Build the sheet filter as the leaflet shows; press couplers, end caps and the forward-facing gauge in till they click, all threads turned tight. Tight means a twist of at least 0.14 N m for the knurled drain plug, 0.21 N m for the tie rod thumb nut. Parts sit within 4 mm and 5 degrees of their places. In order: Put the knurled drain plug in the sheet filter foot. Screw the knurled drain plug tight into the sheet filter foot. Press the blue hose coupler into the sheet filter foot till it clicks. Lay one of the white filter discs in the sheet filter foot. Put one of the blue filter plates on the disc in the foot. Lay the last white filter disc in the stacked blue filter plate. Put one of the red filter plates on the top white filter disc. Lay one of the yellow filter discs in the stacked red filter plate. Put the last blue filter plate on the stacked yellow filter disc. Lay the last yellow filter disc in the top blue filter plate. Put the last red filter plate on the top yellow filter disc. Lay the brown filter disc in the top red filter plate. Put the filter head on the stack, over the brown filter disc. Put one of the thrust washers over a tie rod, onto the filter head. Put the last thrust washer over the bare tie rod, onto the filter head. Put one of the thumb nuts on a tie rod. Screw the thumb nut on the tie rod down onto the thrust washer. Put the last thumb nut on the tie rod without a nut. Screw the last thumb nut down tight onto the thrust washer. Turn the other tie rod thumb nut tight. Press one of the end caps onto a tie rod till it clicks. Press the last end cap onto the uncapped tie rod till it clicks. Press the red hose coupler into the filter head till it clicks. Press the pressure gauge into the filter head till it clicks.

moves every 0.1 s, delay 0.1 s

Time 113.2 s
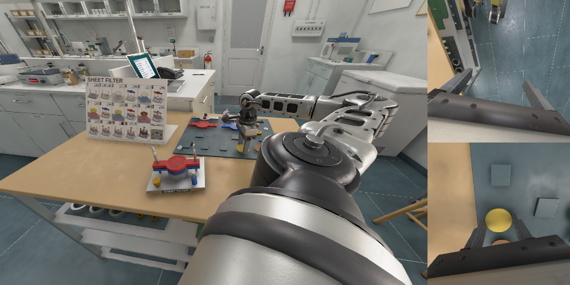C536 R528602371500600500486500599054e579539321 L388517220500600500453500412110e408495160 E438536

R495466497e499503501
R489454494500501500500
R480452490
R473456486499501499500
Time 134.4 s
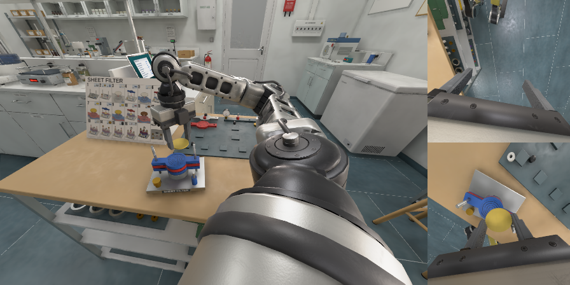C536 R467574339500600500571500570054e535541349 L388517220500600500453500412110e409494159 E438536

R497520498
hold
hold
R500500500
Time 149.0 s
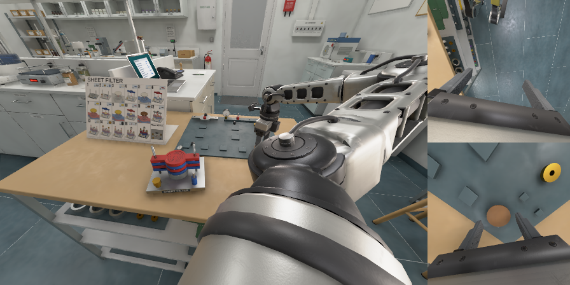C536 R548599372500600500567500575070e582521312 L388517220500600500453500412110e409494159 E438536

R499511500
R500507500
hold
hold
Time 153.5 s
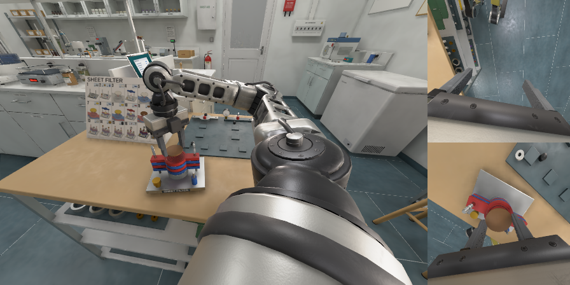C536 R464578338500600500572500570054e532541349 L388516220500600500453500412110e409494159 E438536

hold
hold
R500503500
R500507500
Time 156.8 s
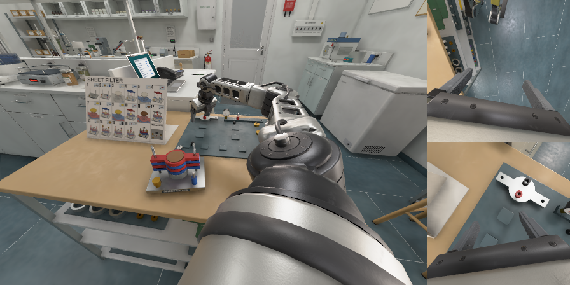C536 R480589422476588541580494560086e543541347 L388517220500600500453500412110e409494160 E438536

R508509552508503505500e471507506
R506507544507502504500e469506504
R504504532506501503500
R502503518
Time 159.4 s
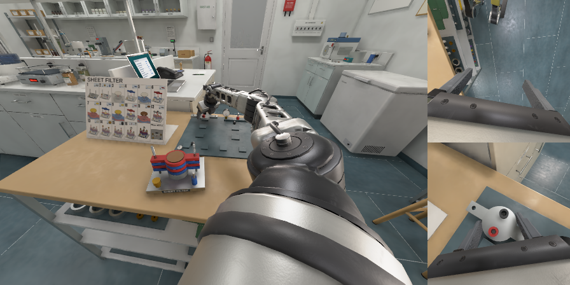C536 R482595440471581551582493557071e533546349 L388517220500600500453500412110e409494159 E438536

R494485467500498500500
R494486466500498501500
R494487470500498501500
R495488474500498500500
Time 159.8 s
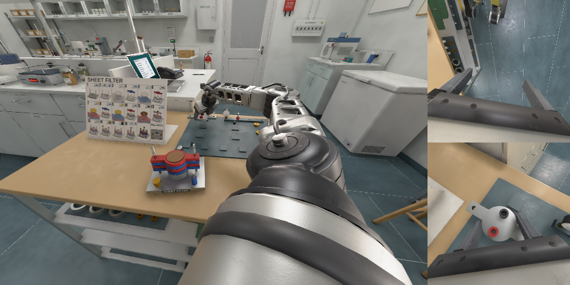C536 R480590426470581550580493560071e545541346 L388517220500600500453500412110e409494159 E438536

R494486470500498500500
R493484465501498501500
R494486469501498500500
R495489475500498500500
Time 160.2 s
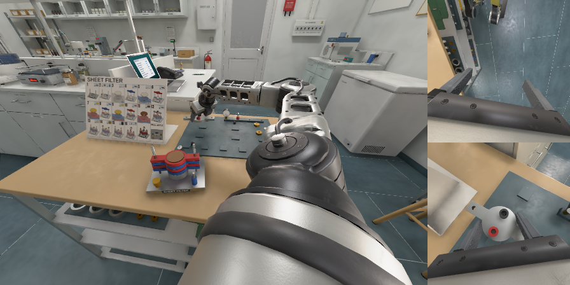C536 R477585413468581550578493562071e552537343 L388517220500600500453500412110e409494159 E438536

R494487472500498501500
R493484464500498501500
R494485468500498500500
R495489475500498500500
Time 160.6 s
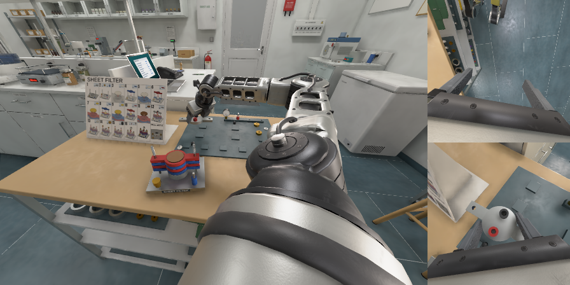C536 R474581400467581549577493564071e557533340 L388517220500600500453500412110e409494159 E438536

R494488472500498500500
R493486465501498500500
R494486467501498500500
R495488473500498500500
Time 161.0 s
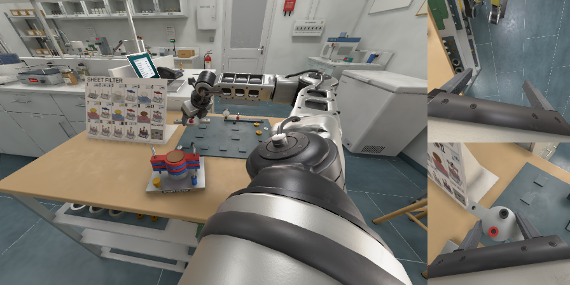C536 R472576387466581548575493566071e559532339 L388517220500600500453500412110e409494159 E438536

R495489473500498500500
R495487468500498501500
R494484459500498501500
R494483454500497500500
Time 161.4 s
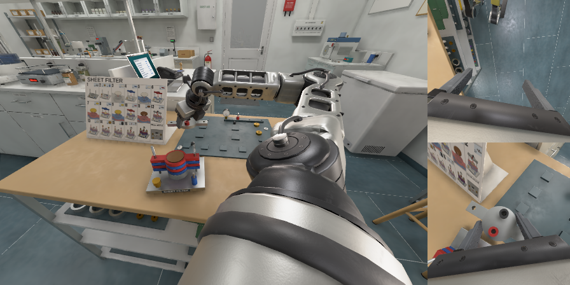C536 R469572375464581547573493568071e560531338 L388517220500600500453500412110e409494159 E438536

R494486461
R496490474500498500500
R498495487
hold
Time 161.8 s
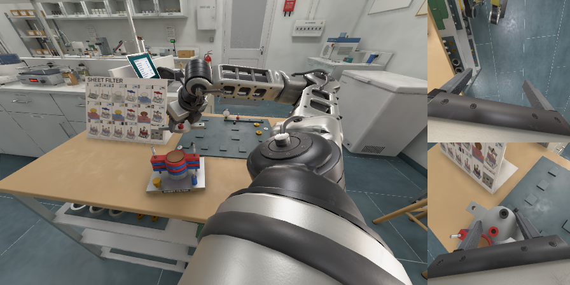C536 R467566359463581546571493570071e559532339 L388517220500600500453500412110e409494159 E438536

hold
R500498500
hold
R499498499 L500500500 B500500498
R497498499 L500500501 B500500495
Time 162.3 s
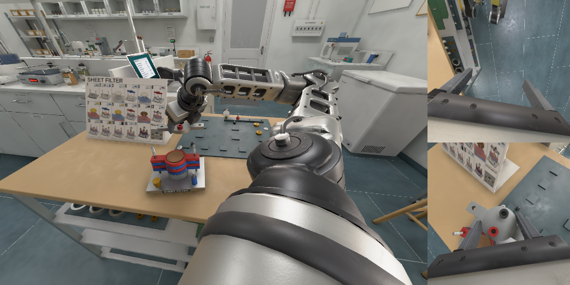C536 R467566358463581545570493571071e558532339 L388517220500600500453500412110e409494159 E438536

R496498498501499500500 L500500504500501500500 B500500491
R495498498 L500500505500502500500 B500500488
R493498497500498501500 L500500506 B500500485
R490498496500498501500 L500500505500501500500 B500500483
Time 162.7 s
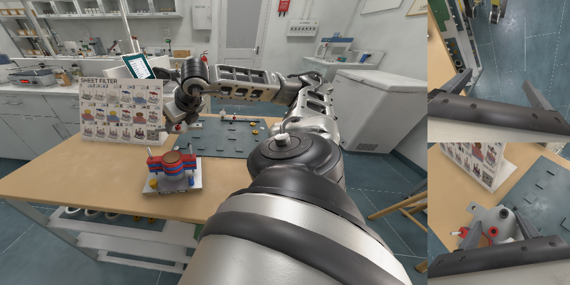C536 R465566357462581545569492572071e556533341 L388517222500600500451500413110e409494160 E438536

R488499496500497500500 L500500505500501500500 B500500480
R486499495500497500500 L500500504500501500500 B500500479
R484498494501497500500 L501500503500501500500 B500500478
R482497493501496500500 L501500502 B500500478
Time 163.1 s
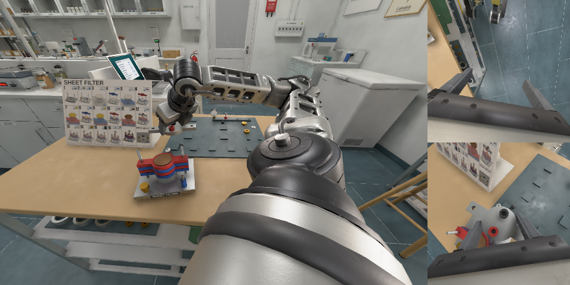C536 R459566356460581543566493575071e551536344 L388517224500600500450500413110e409494162 E438536

R481497493500496501500 B500500478
R482498493500496501500 B500500480
R482498491500496500500e481505507 L500500498 B500500482
R483498491500496500500 L500500496 B500500484
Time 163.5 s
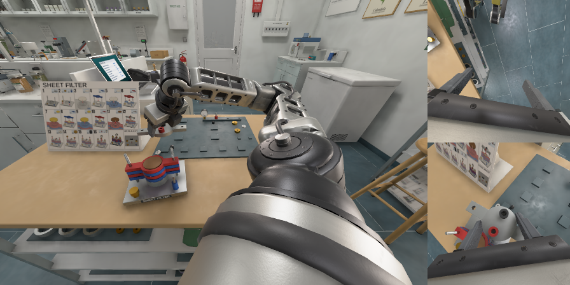C536 R451566353457581541562493578071e542540347 L388517225500600500450500414110e408494163 E438536

R485498493501496501500 L500500495 B500500486
R487499493501497500500 L500500496500499500500 B500500489
R489498494500497500500 L500500495500498500500 B500500493
R491498495 L500500493
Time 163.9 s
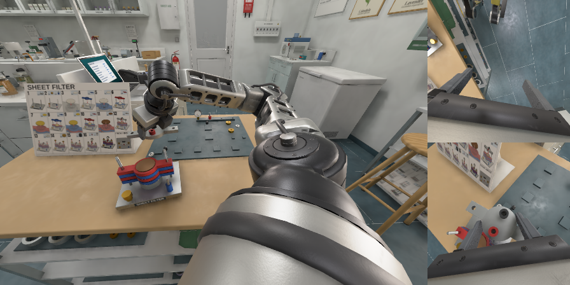C536 R444566350455581539557492582071e534542349 L388517223500600500451500413110e408494161 E438536

R493498495500498501500 L500500493500499500500
R494498496 L500499494500499500500
R497498498 L500500496500499500500
hold
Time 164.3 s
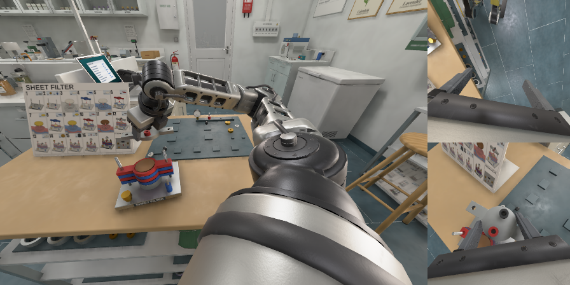C536 R441566349454581538556493583071e532543349 L388517221500600500452500412110e408495160 E438536

hold
R501495492
R501493481
R501497466
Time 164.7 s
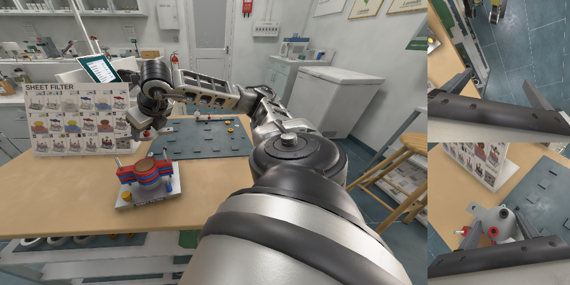C536 R442565346454581538556493583071e531543349 L388517220500600500452500412110e408495159 E438536

R501503456
R501505461
R501504473
R501502487
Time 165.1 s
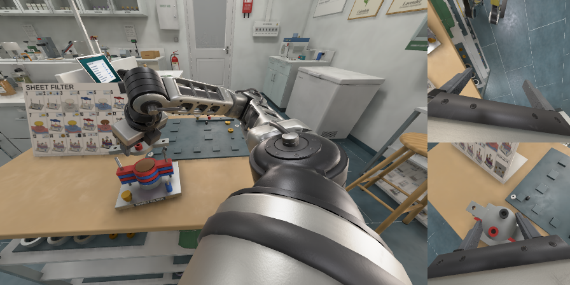C536 R442567331454580538556493583071e523546350 L388517220500600500452500412110e408495160 E438536

hold
hold
hold
R500502499
R500506499
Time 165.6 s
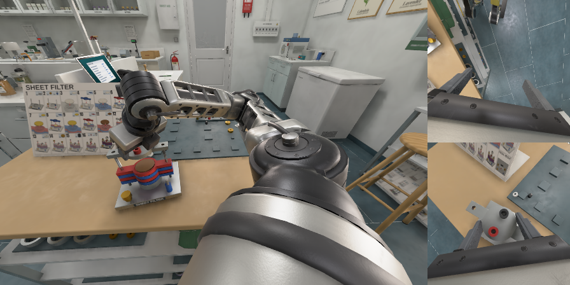C536 R442568329454580538556493583071e521546350 L388517221500600500452500412110e408495160 E438536

R500510499
R500513500
R500519500
R501523499
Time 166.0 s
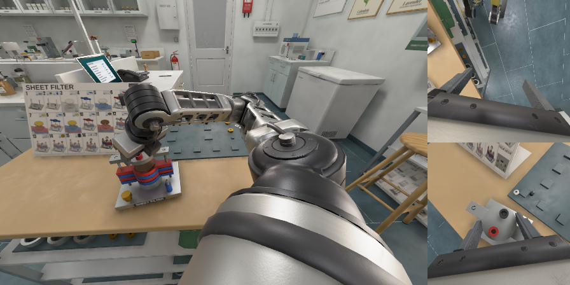C536 R441573328454580538556493583071e522548350 L388517221500600500452500412110e408495160 E438536

R501519499
R501511500
R500504500
hold
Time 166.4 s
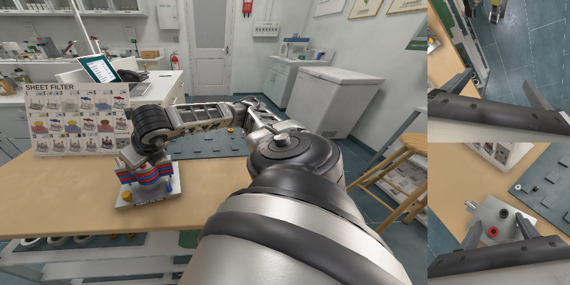C536 R442581328454581538556493583071e524551349 L388517220500600500452500412110e408495160 E438536

hold
R500500499500500500510
hold
hold
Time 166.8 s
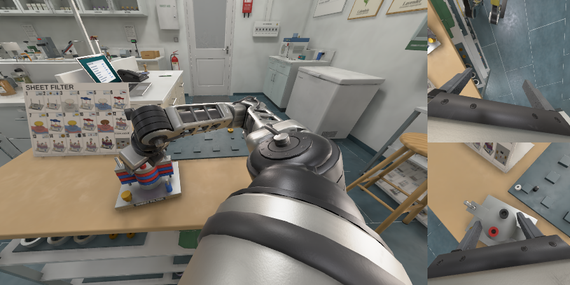C536 R441581328454580538556493583081e524551349 L388517221500600500452500412110e408495160 E438536

hold
R501497500499499498500
R501490500498497496500
R499479501496496494500
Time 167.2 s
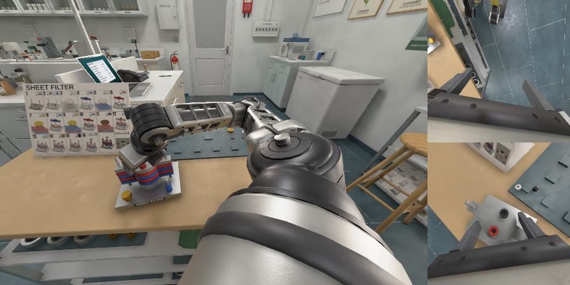C536 R442580328455582537555493583081e524551349 L388517221500600500452500412110e408495160 E438536

R497469503494494490500
R495469506494493489500
R492480509495493491500
R489492514496495493500
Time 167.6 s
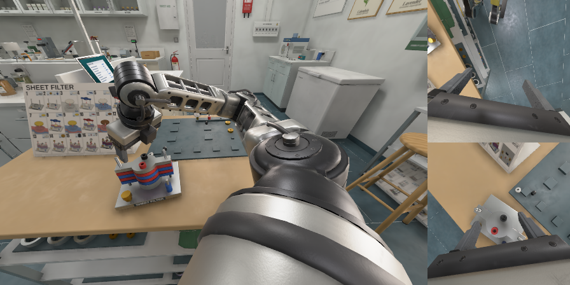C536 R440568331465590525545493589081e517546350 L388517221500600500452500412110e408495160 E438536

R487499519496495492500
R488501520496495492500
R491502517497496494500
R493502516498497495500
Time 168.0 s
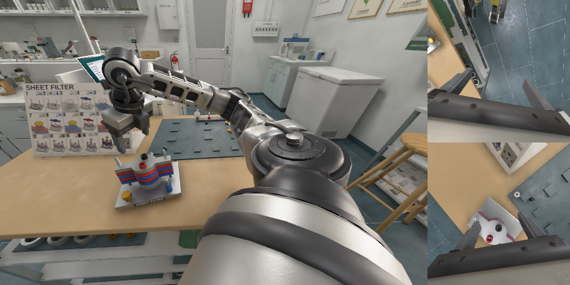C536 R435568338473595518538494592081e513546350 L388517221500600500452500412110e408495160 E438536

R493502518498496494500
R493502519498496493500
R493502520498496493500
R493501519498496493500e490491499
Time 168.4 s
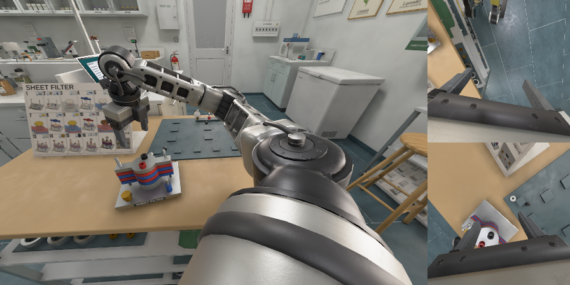C536 R432569345481597513532494594081e508545349 L388517221500600500452500412110e408495160 E438536

R494501517498496494500e490488499
R495501516498496494500e489491498
R495502517499496494500e488490498
R493502519499497494500e486489497
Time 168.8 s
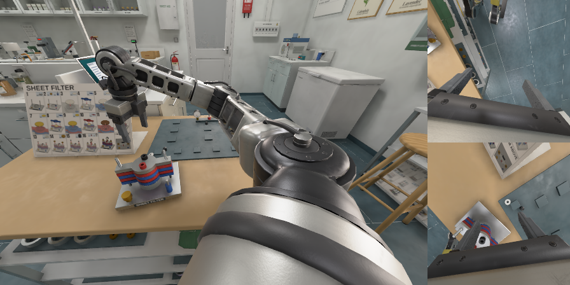C536 R430570353490599508526495596081e503542349 L388518221500600500452500412110e408495160 E438536

R493501520498496493500e482489496
R494504518498496493500
R496510513499496493500
R498521509499495491500
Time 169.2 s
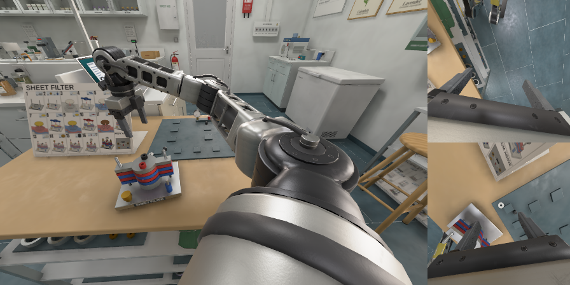C536 R427571361500600505520495598081e496537347 L388517220500600500452500412110e408495160 E438536

R501534506499493488500
R502542504499492486500
R503544502499491486500
R503538501499492487500
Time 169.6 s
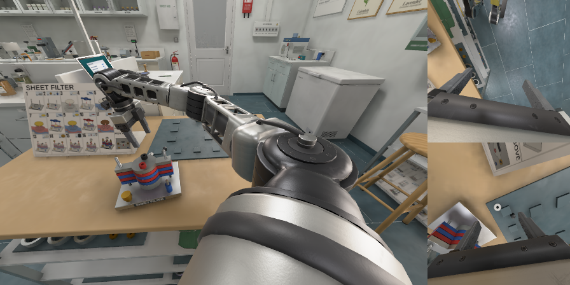C536 R428588363520598504506495600081e486542343 L388517221500600500452500412110e408495160 E438536

R502527501499494491500
R501515500500497495500
R501506500
hold
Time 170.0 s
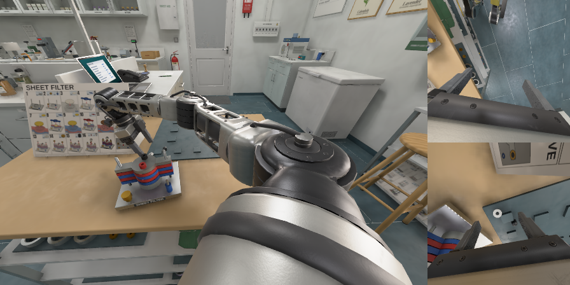C536 R428596363529596504500495600081e481545340 L388517221500600500452500412110e408495160 E438536

hold
hold
R500505500500500500460
R500510499500500500460
R500515499500500499472
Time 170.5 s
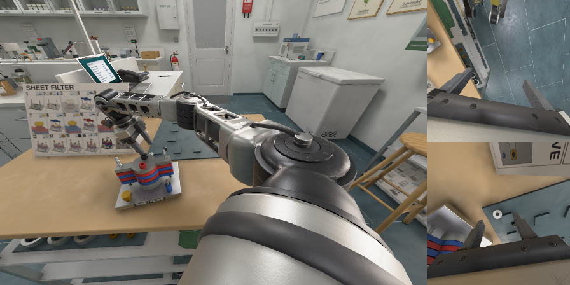C536 R429597364529596504500495600048e481545340 L388517221500600500452500412110e408495160 E438536

R500515500
R500513500
R500509500
R500505500
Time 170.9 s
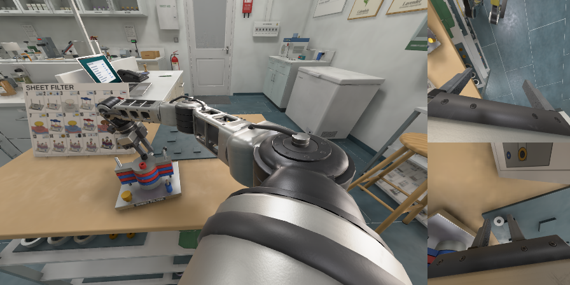C536 R428603363530595504500495600035e481548339 L388517221500600500452500412110e408495160 E438536

hold
hold
R501500500500500500465
hold
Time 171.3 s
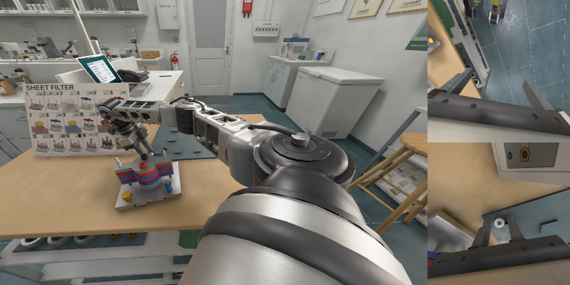C536 R428604363530595505500495600033e481548339 L388517221500600500452500412110e408495160 E438536

R500500500
hold
R500499500
R499491499499499502500
R499480497499499504500
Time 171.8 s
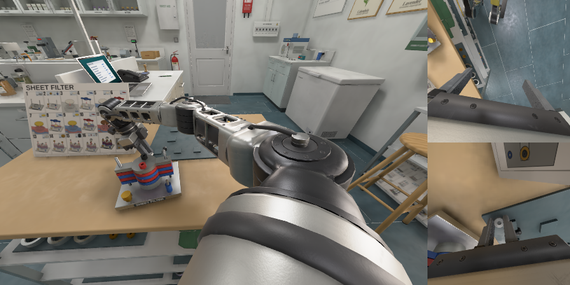C536 R429603363529596504500496600019e482548339 L388517220500600500452500412110e408495160 E438536

R498467489499498507500
R498458480499498510500
R498456471499498511500e524479513
R498460465498498511500e521476511
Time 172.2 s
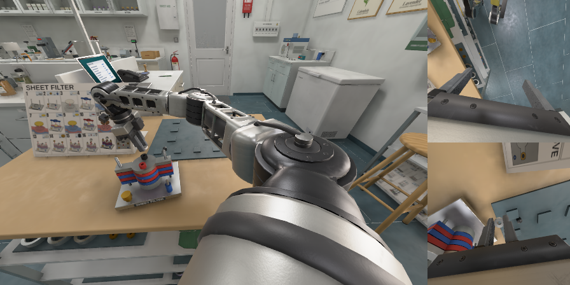C536 R428588357517598504497496600019e488544343 L388517220500600500452500412110e408495160 E438536

R498470465498498509500e515482506
R499478469498498507500
R499483473498498506500
R498483473498499506500
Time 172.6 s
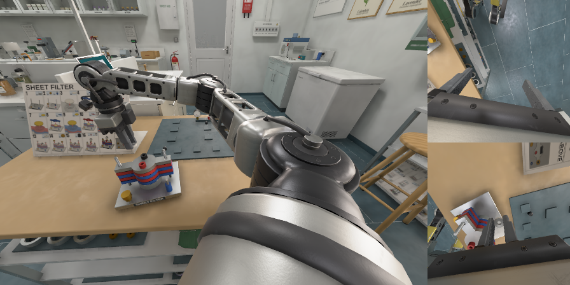C536 R427576343505600503494497600019e495536346 L388517221500600500452500412110e408495160 E438536

R498481465498498508500
R498480458498498509500
R499487464498498508500
R499498476498499505500
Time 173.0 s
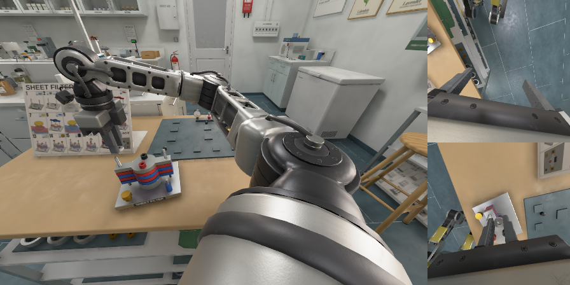C536 R426568328492600501492499600019e496534347 L388517221500600500452500412110e408495160 E438536

R499503489499499502500
hold
hold
hold
R500504500
